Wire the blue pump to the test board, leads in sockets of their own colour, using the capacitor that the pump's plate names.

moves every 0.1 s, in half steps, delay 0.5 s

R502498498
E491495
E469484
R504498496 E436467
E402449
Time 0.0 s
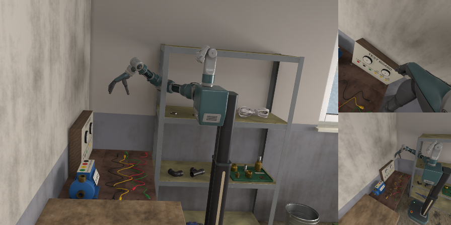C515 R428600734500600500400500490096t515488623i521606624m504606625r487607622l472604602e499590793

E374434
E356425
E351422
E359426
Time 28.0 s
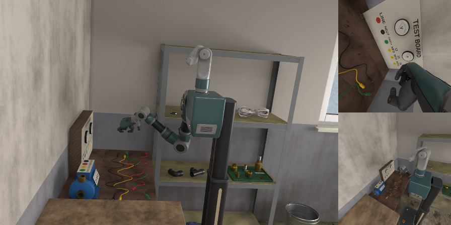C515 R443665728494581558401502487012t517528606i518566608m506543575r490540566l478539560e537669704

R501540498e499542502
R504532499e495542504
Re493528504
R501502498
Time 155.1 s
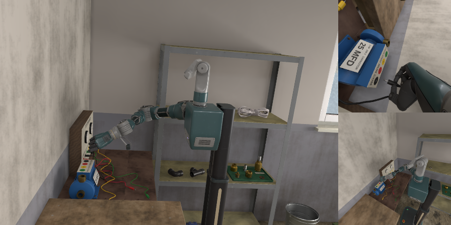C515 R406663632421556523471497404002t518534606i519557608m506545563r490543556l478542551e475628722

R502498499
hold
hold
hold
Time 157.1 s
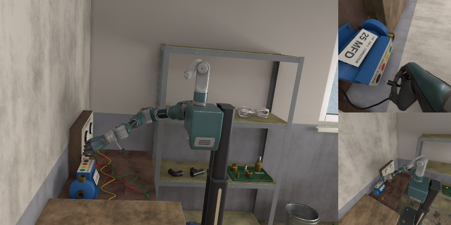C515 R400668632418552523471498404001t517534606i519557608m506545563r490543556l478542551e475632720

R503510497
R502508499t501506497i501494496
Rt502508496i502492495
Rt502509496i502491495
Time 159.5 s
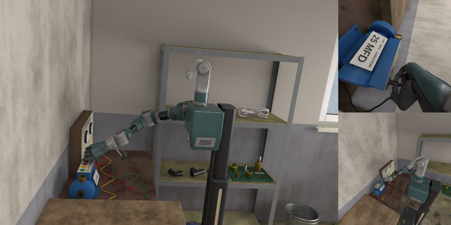C515 R401675632418552523472497404000t516536605i519558608m506545563r490543556l478542551e477636720

Rt500494502i499505499m500500502r500499501l500499501
Rt501494501i499506499m500499506r500497503l500498504
Ri499505499m500498507r500498506l500499503
Rt502498500i500501500m500499507r500499504l501499506
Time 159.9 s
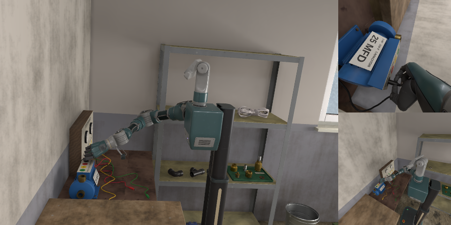C515 R401675633418552523471498404003t516535605i518561609m506545563r490543556l478542551e477635720

Rm500500506r500500503
R503500497t501499500r500500502l501499504
R507498496r500500502l500500502
R520498496r500500502
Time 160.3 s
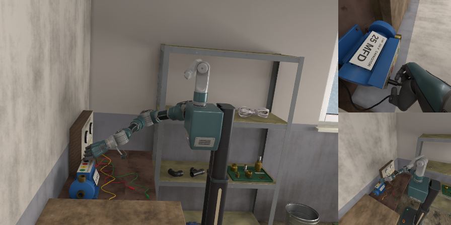C515 R401675633418552524471498404011t516529606i517567608m506544568r490540559l478540554e477635720

R534496496r500500502l500500501
R551496495498500494500r500500502
R565498495494502487500r500500502
R578502495491504478500e510492518
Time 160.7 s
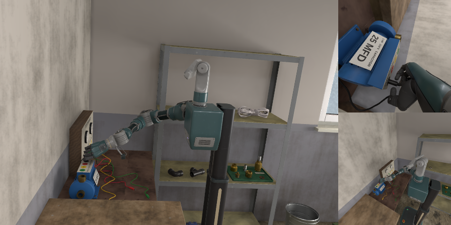C515 R401675633418552523471498404012t517528606i517566608m507544574r490540563l479539559e477635720

R587508497488504466500
R590512500483506459500
R589520502482506453500
R583526504481508451500
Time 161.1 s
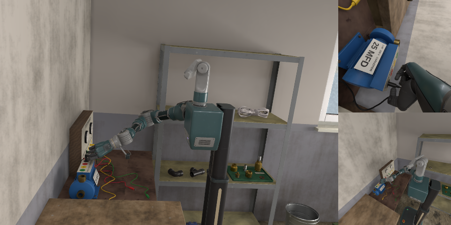C515 R411674632420556523471497404012t517528606i517566608m506544574r490540565l478539560e479636723

R576528504480506449500
R571534506480506450500
R567534507480506450500
R562540506480508448500e520492525
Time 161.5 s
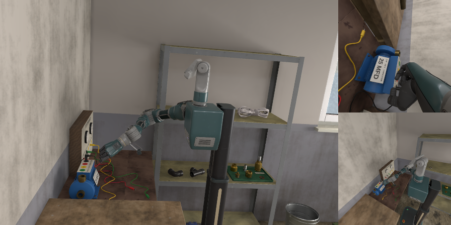C515 R427677632436574519467496406012t517528606i517566608m506544574r490540566l478539560e480635726

R559542507480508448500
R555548508480506450500
R551550510480506450500
R547556509480508450500
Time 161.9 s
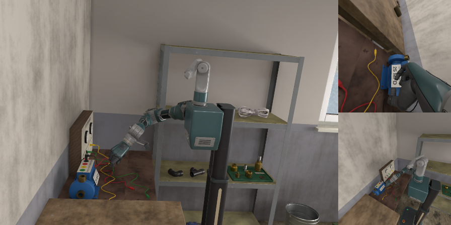C515 R446685633471595508461496408012t517528606i517566608m506544574r490540566l478539560e486634732

R542558508480508450500
R535558506482506455500
R526554504486504462500
R517550501491504476500
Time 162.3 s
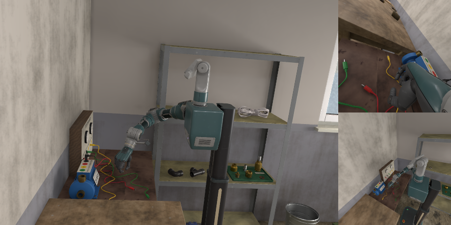C515 R458695635508600495455499411012t517528606i517566608m506544574r490540566l478539560e490634736

R511540501494502487500
R506524500
hold
hold
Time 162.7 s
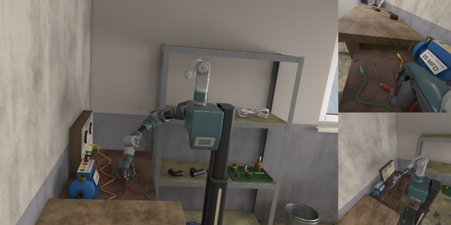C515 R466706636538591482451503413012t517528606i517566608m506544574r490540566l478539560e493639737

hold
R500510487501502502500
R498520480502504501500
R501524483
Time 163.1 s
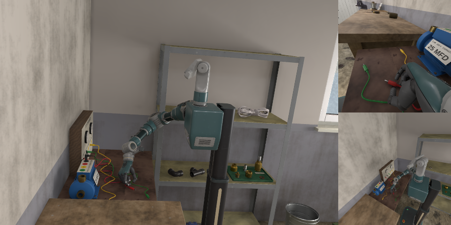C515 R468712636543588479451504413012t517528606i517566608m506544574r490540566l478539560e494642736

R502522493
R502520499
R502514499
hold
hold
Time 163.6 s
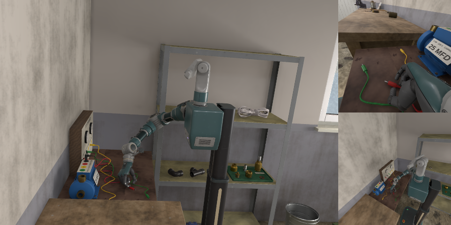C515 R467714634543588479450504414012t517528606i517566608m507544574r490540566l478539560e493644733

R502500499t500503500i500497500
Rt500505500i500495500
hold
Ri500495500
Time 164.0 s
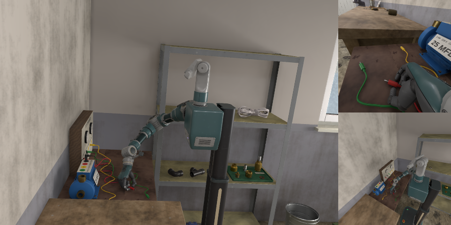C515 R467718634543588479449504414012t517528606i517566608m506544574r490540566l478539560e493645733

Ri500495500
Rt500501500i500495500
Rt500502500i500495500
Rt500500499i500498499
Rt501504498i501495497m500500499r500501498l501500498
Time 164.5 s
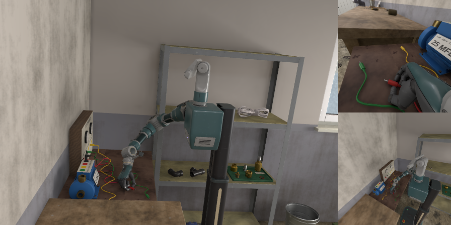C515 R467718634543588479449504414006t517532606i518562608m507544574r490540566l478539560e493645733

Rt502508495i502492494m500500497r500500497
Rt502510495i502491494l501500497
Rt501510495i502490495m500500497r500500497
Rt500508496i501492496m500500497r500500497l501500497
